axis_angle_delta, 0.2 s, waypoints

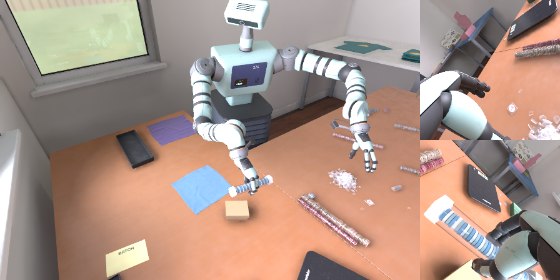R 700 -213 117, 9 1 -100, 99 15 9, 16, tips 14 24 104, 18 53 105, 4 53 104. L 697 229 118, 17 -3 -99, -98 13 -17, 81, tips 13 10 103, 18 -89 104, 3 -89 105. Base. Camera 1209 -450 714, -80 17 -57, 24 97 -5

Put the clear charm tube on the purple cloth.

right position: 0.0 0.0 0.0; gripper: 0.1; thumb: 0.0 0.7 -0.2; index: -0.1 -0.5 -0.1; middle: 0.0 -0.2 -0.1
left position: 0.1 0.0 -0.1
base: -0.5 0.6 -2.1
